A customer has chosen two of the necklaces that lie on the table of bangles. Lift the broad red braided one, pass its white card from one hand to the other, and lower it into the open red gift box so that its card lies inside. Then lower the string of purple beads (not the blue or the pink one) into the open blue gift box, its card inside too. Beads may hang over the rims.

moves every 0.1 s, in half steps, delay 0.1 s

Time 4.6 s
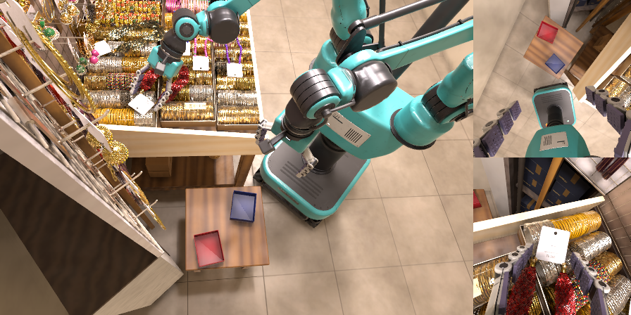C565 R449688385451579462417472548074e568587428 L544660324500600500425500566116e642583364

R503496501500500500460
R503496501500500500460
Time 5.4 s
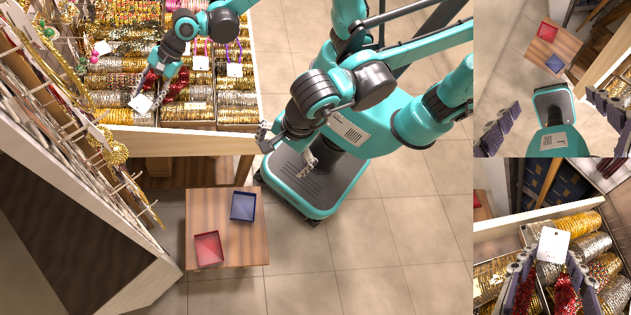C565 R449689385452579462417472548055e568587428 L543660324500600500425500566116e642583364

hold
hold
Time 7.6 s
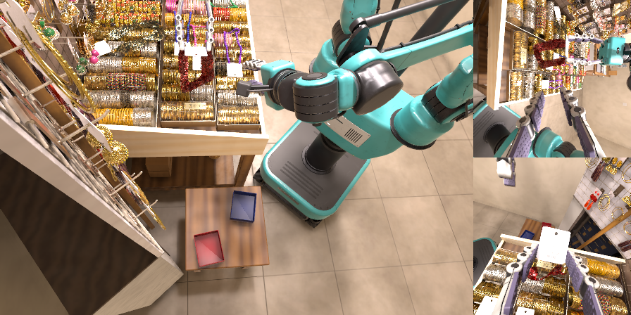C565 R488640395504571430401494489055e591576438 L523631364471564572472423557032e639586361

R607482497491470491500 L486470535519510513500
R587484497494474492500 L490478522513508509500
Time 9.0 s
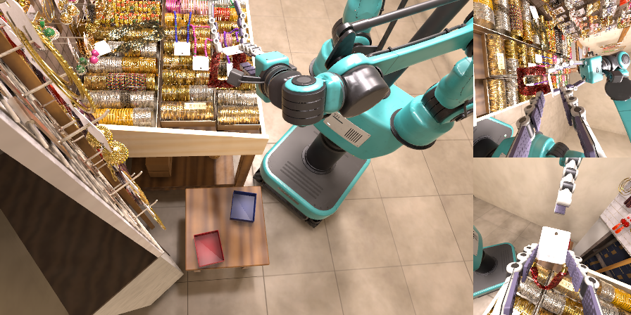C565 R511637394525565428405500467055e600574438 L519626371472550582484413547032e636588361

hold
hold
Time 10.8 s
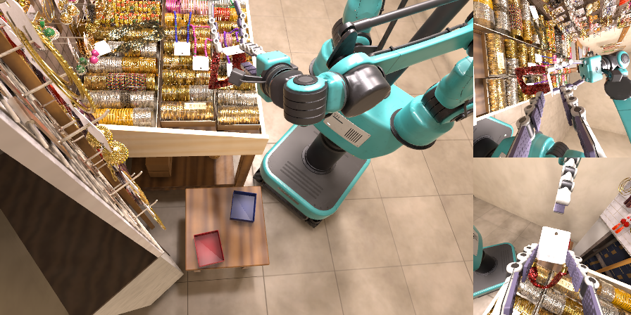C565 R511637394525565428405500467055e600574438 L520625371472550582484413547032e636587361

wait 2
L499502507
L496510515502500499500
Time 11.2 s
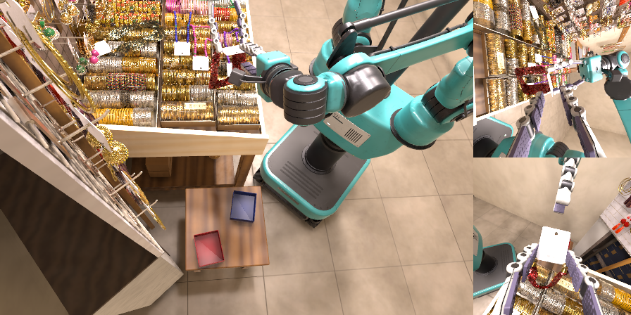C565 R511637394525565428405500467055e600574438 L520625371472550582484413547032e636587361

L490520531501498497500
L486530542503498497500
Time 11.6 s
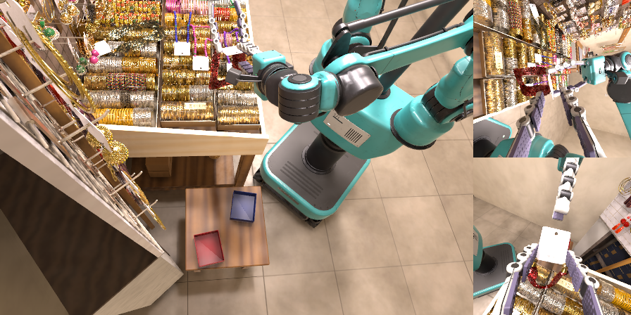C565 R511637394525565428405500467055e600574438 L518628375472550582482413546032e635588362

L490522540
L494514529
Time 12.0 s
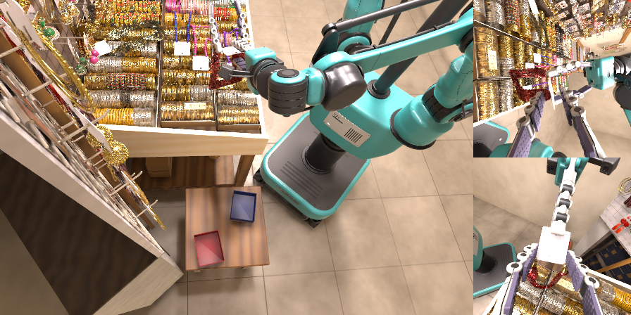C565 R511637394525565428405500467055e600574438 L515633382472549582482413546032e634588364

hold
L503498501500500500468
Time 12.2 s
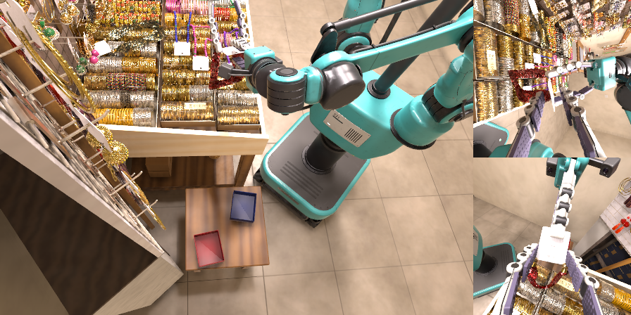C565 R511637394525565428405500467055e600574438 L515633382472549582482413546032e634588364

hold
hold
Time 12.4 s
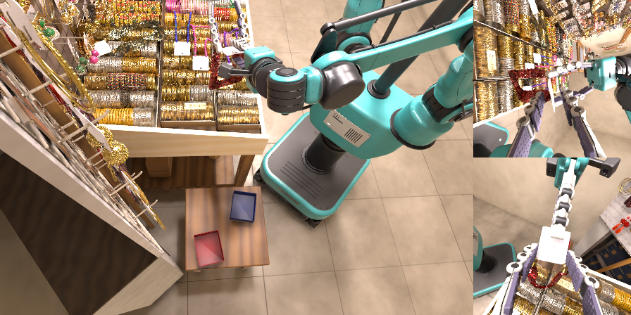C565 R511637394525565428405500467055e600574438 L515633382472549582482413546032e634588364

hold
hold
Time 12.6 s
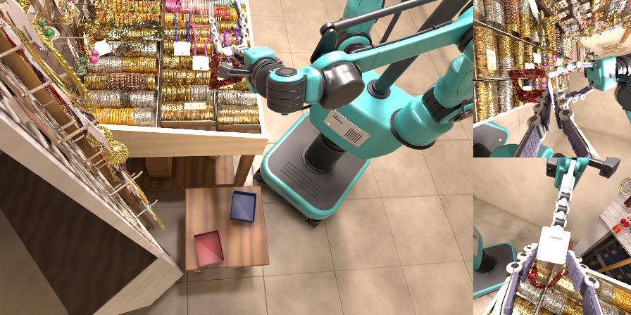C565 R511637394525564428405500467055e600574438 L515634383472549582482413546002e634588364

hold
hold
hold
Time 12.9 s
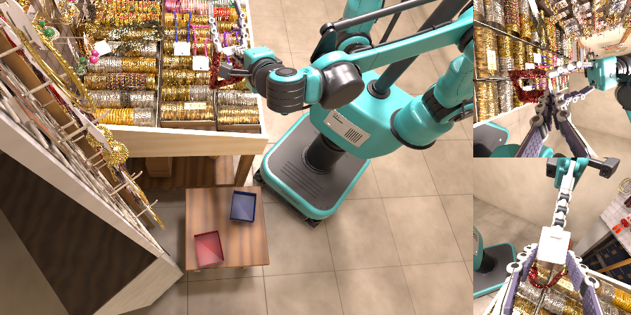C565 R511637394525564428406500467055e600574438 L515634383472549582482413546001e634588364

R503496501500500500518
hold
hold
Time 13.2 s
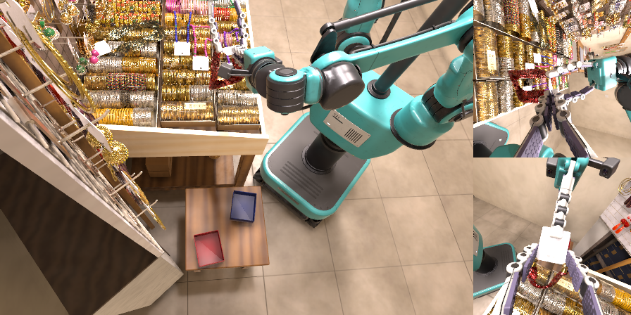C565 R511637394525564428406500467055e600574438 L515634383472549582482413546001e634588364

hold
R502492504 L503496497500498500500
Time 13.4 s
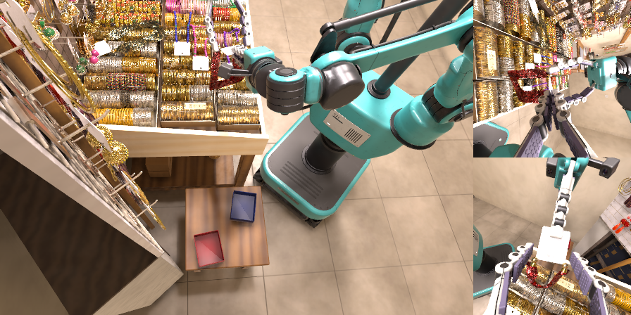C565 R511637395525564428406500467073e599574438 L515634383472549582482413546001e634588364

R500486513 L503498492500496500500
R497480526503502501500 L503500479500492500500
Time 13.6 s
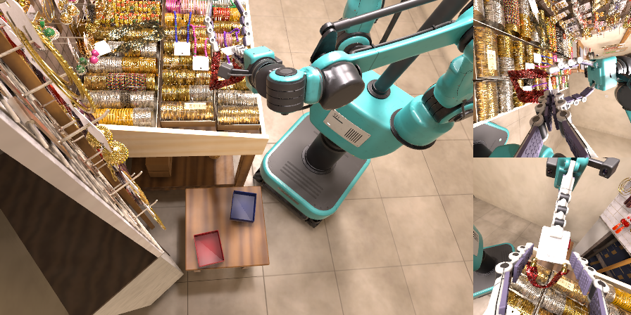C565 R511637395525564428406500467073e599574438 L515634383472549582481413546001e634588364

R495476542505502502500 L502502466500488500500
R497486554512504503500 L501506449500484500500
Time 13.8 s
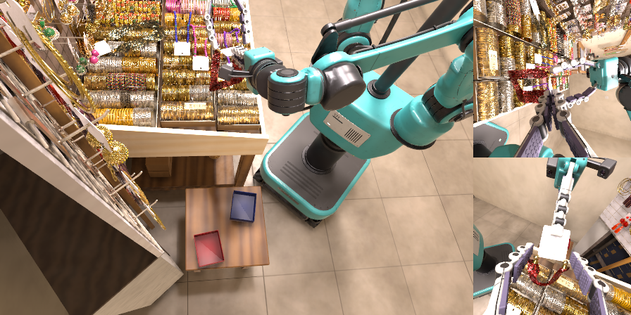C565 R510636396525565428405500467073e599574438 L515634381471550582481413546001e634588364

R501508564522506505500 L500508434500478500500
R508536565532510507500 L501512416499472498500
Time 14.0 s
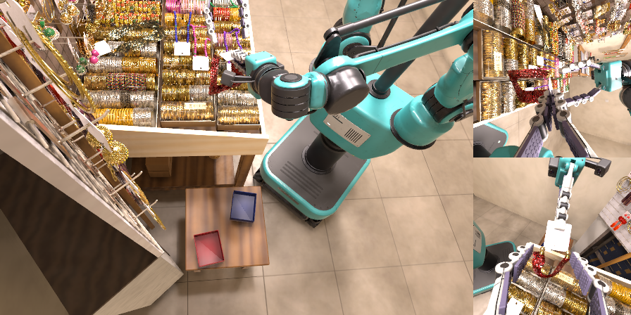C565 R510634400524566429405500468073e600574439 L515635378467550580479413545001e635587363

R516560563539512508500 L500516401499466498500
R521576561544514508500 L501524387497462499500
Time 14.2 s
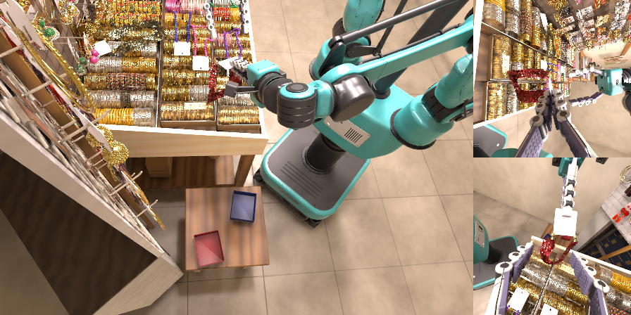C565 R509636405521572434404501471073e602574439 L514636372462550578475413543001e637587362

R525584559548514509500 L499532379497458499500
R524586557549514510500 L499544379497456497500
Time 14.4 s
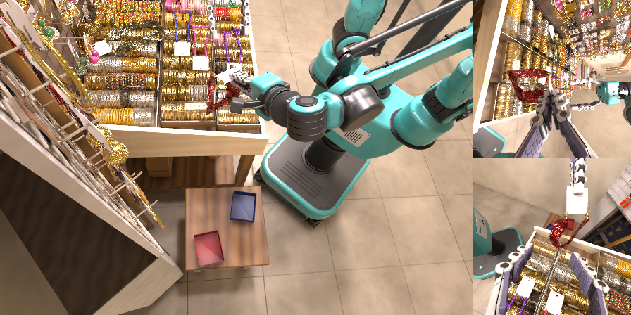C565 R511642411517579442403502474073e605574439 L514638363455550574470414541001e639586360

R525586559549514510500 L500552381497454497500
R523586560549514510500 L500564385497452497500
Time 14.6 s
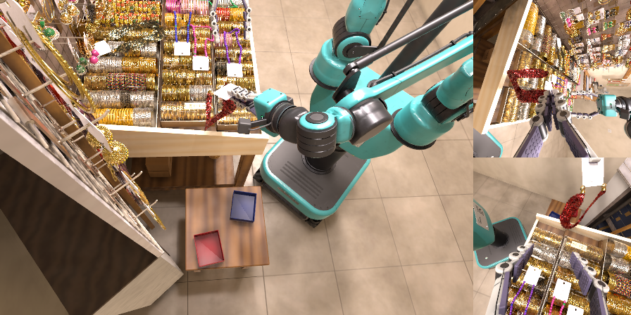C565 R513650415513587452402503479073e609573438 L514641353446551567465414537001e640586358

R523586560548514509500 L500574390497452497500
R522586558548514509500 L500584396497452497500
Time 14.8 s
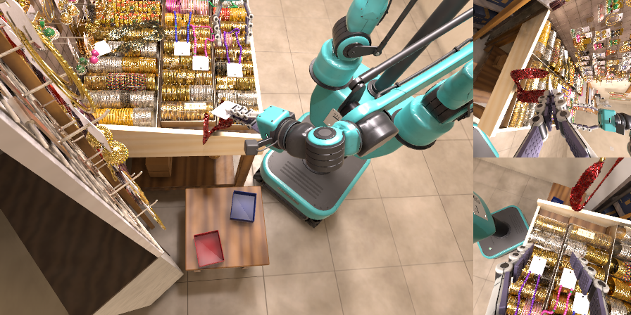C565 R515657420509593464401503483073e612573438 L514646343439552560460415533001e642585357

R524586557548514509500 L500594401497452497500
R523584553544514508500 L500600405497452497500
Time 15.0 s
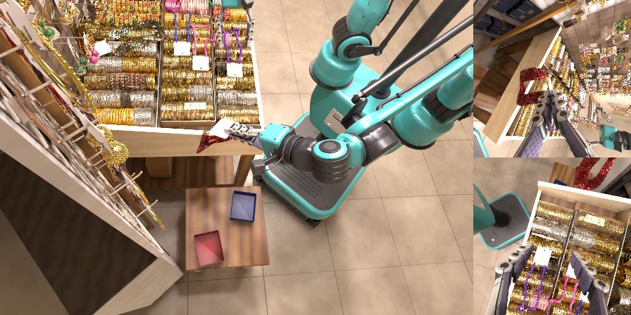C565 R516665425506597476401503487073e615573438 L513653335432553551455415528001e642586356

R521584545537512509500 L501604407497452497500
R516580534528508507500 L501606407497454497500
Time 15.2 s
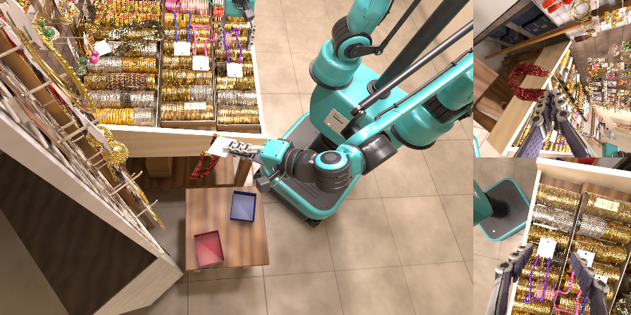C565 R518672429503599489400502492073e616573438 L513661327426553541451415522001e641587354

R510572522520506504500 L502606409496454495500
R507558510 L501606407497452495500
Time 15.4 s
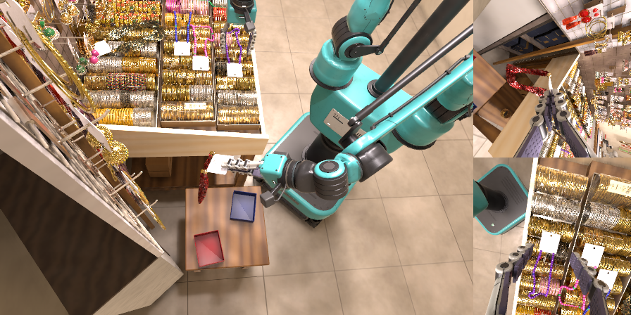C565 R519679433500600497400500495073e615573438 L513670319422554530448416516001e640588352

R504542505 L502606409497452495500
R503526503 L503604411497452497500
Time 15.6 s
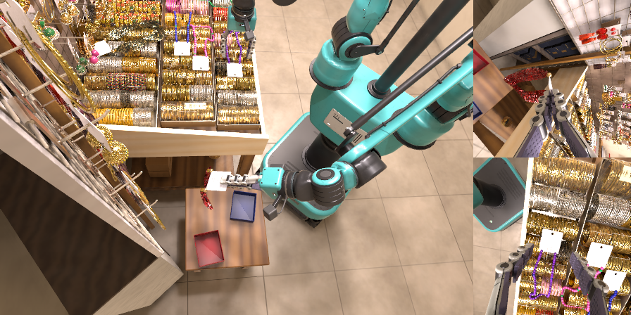C565 R519685434499600501400499496073e612573438 L513679312419555520446417510001e637591349

L503600415497456497500
L503590421497458497500
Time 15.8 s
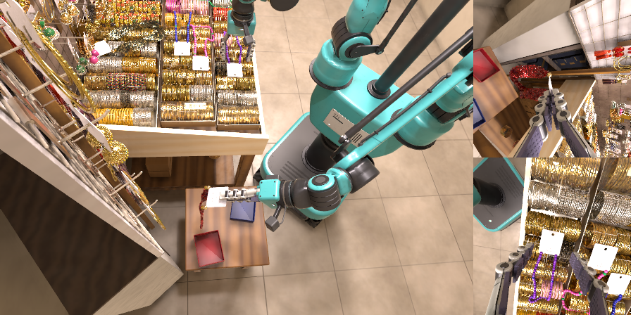C565 R520688434499600502400500496073e610573438 L513688304418556508444417503001e634594347

L502580428498464496500
L502568442498468496500
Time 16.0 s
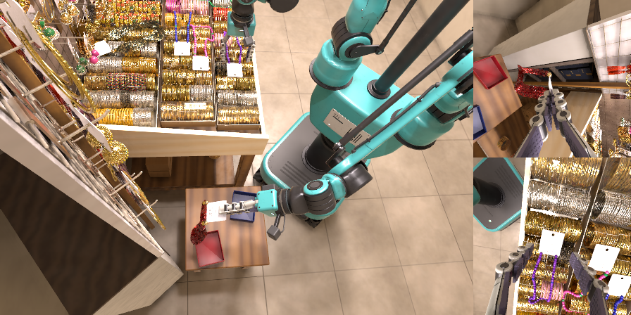C565 R520688434500600502400500496073e609573438 L513696297417556498444417497001e630598344

L502554453499474498500
L501540464497480499500
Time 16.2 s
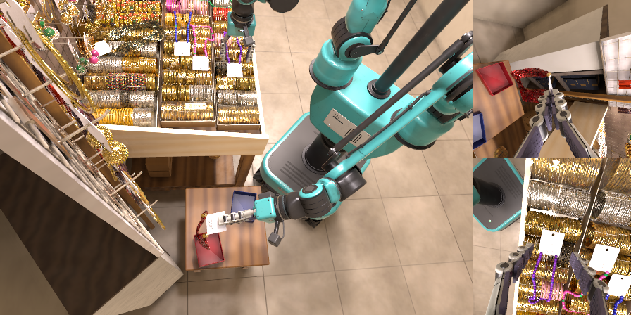C565 R520688434500600502400500496073e609573438 L513703292418557490444418492001e627602342

L502526475497486499500
L502516486
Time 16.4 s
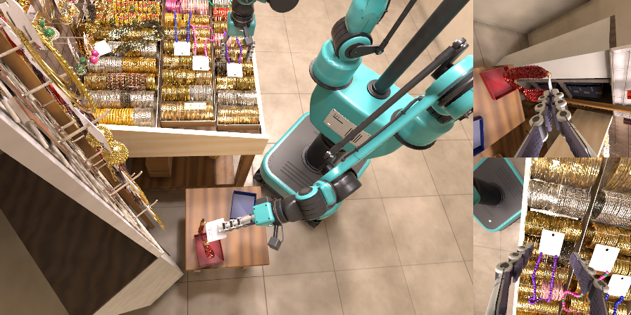C565 R520688434500600502400500496073e609573438 L513707289419557485444418488001e625604341

hold
L503500497500498500500
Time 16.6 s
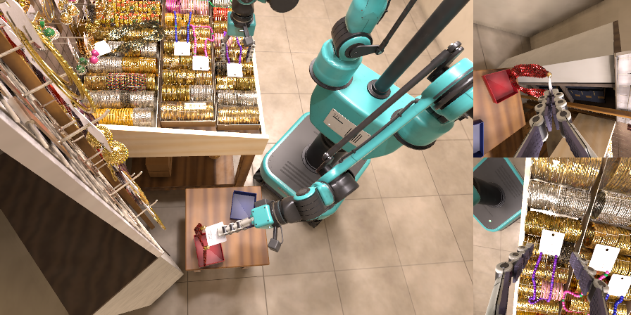C565 R520688434500600502400500496073e609573438 L513709287420558482444418487001e624606341

hold
hold
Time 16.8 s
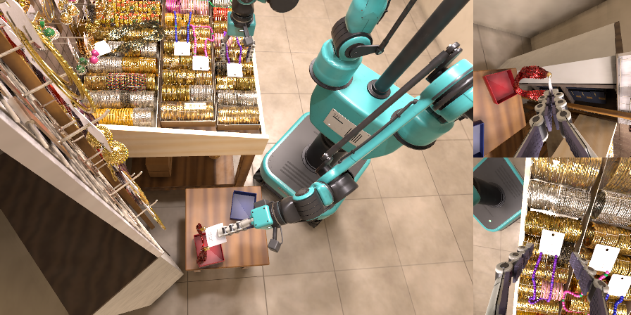C565 R520688434500600502400500496073e609573438 L513709287420558482444418487001e624606340

hold
hold
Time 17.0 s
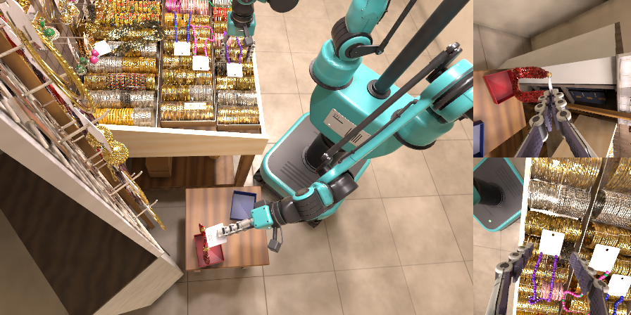C565 R520688434500600502400500496073e609573438 L513709287421558481444418487001e624606340

hold
L501496502
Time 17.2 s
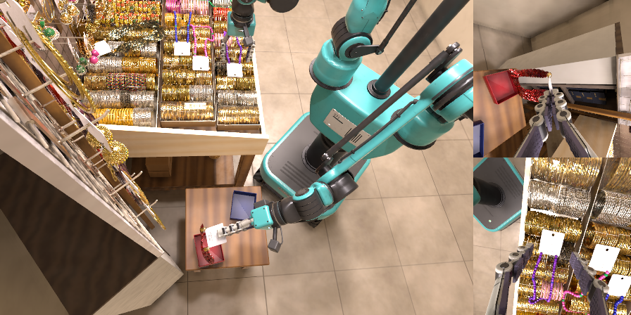C565 R520688434500600502400500496073e609573438 L513709286421558481444418487001e624606340

L500496500
hold
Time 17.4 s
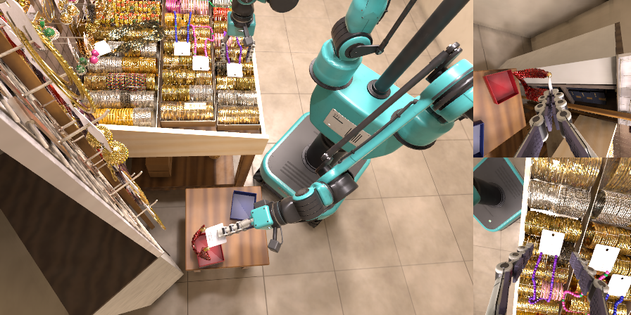C565 R520688434500600502400500496073e609573438 L513709286421558481444418487001e624606340

L500496500
hold
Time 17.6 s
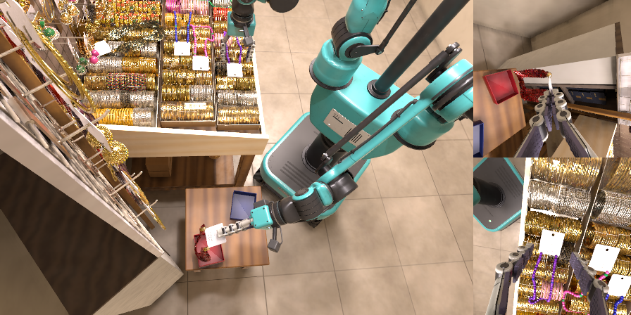C565 R520688434500600502400500496073e609573438 L512709287421558481444418487001e624606340

hold
hold
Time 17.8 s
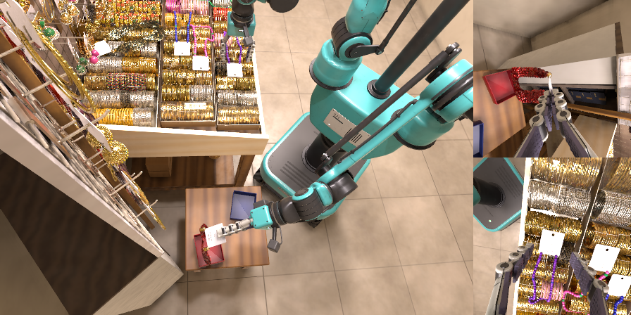C565 R520688434500600502400500496073e609573438 L512709286421558481444418487001e624606340

hold
hold
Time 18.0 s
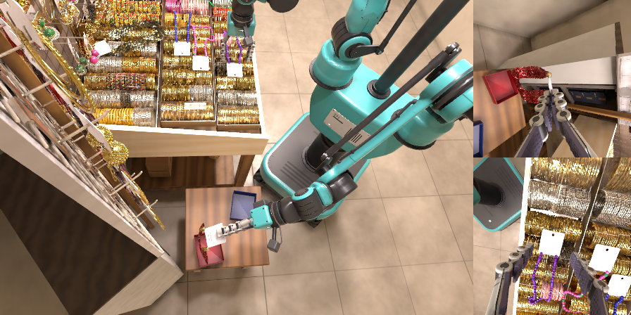C565 R520688434500600502400500496073e609573438 L512709287421558481444418487001e624606340

hold
hold
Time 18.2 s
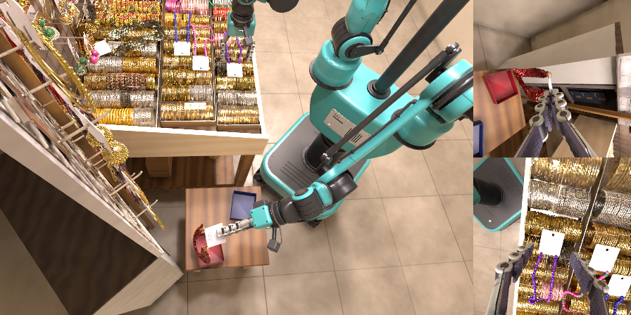C565 R520688434500600502400500496073e609573438 L512709287421558481444418487001e624606340

hold
hold
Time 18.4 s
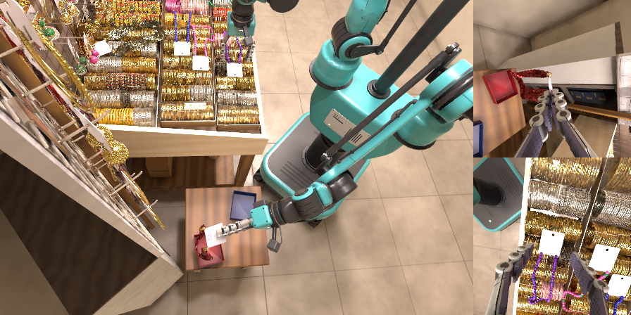C565 R520688434500600502400500496073e609573438 L512709287421558481444418487001e624606340

hold
hold
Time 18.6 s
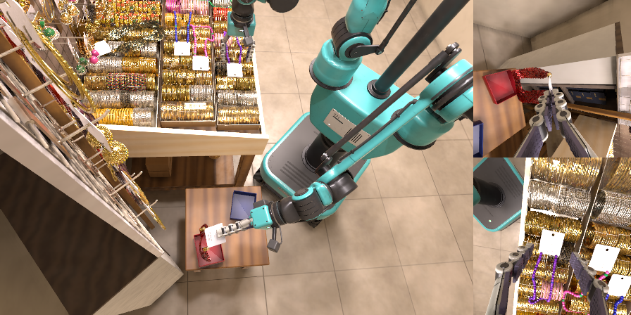C565 R520688434500600502400500496073e609573438 L512709287421558481444418487001e624606340

hold
hold
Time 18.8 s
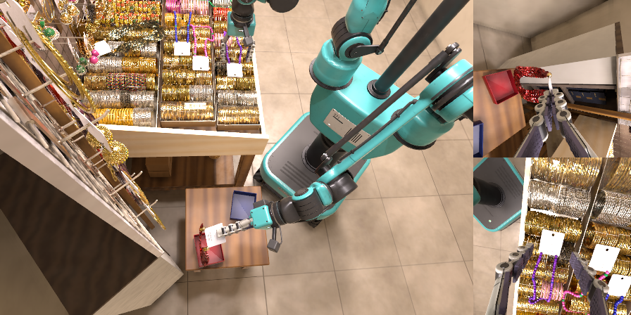C565 R520688434500600502400500496073e609573438 L512709287421558481444418487001e624606340

hold
hold
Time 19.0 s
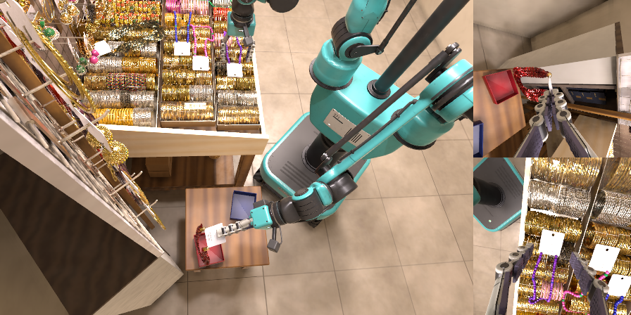C565 R520688434500600502400500496073e609573438 L512709287421558481444418487001e624606340

hold
hold
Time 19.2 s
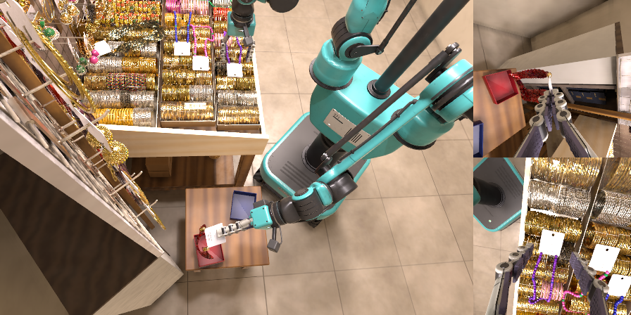C565 R520688434500600502400500496073e609573438 L512709287421558481444418487001e624606340

hold
hold
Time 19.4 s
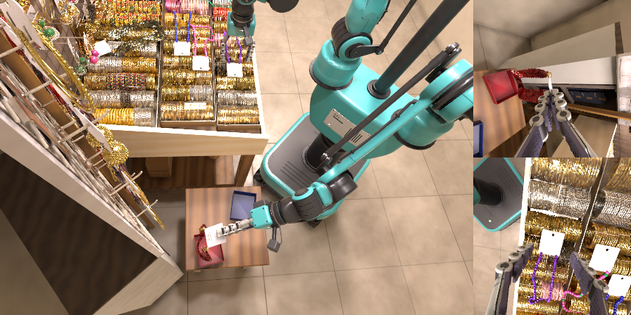C565 R520688434500600502400500496073e609573438 L512709287421558481444418487001e624606340

hold
hold
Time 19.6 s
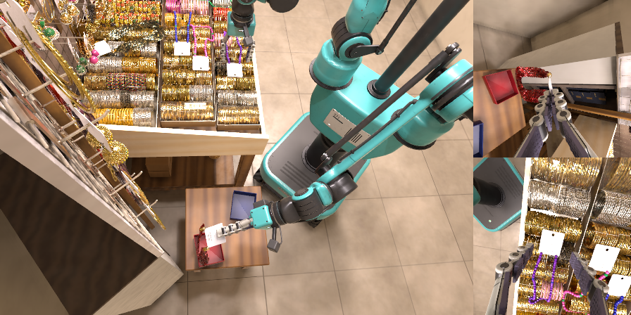C565 R520688434500600502400500496073e609573438 L512709287421558481444418487001e624606340

hold
hold
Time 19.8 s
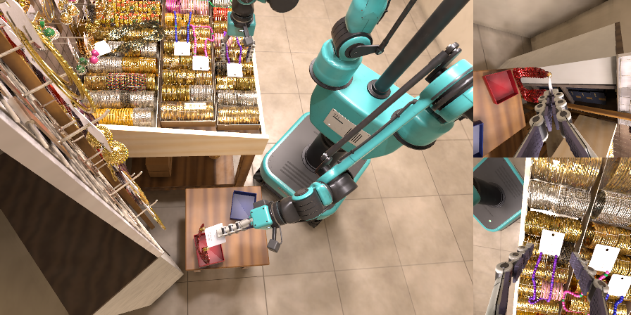C565 R520688434500600502400500496073e609573438 L512709287421558481444418487001e624606340

hold
hold
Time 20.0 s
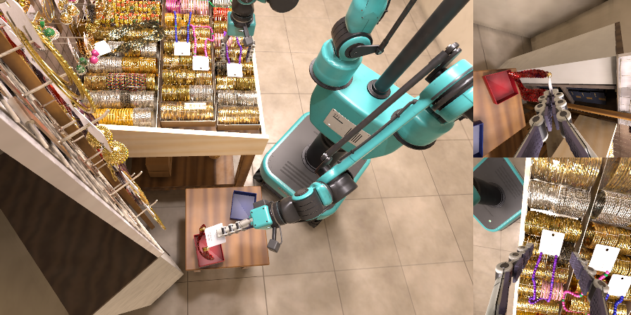C565 R520688434500600502400500496073e609573438 L512709287421558481444418487001e624606340

hold
hold
